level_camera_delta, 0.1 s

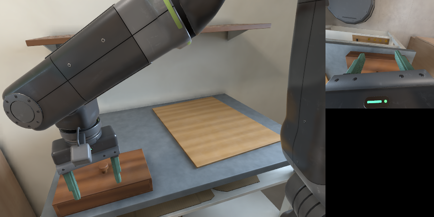R -156 306 288, 0 100 1, -89 1 -46, 75. Base. Camera 437, -2 42 91, 100 5 0

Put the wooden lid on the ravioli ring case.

done
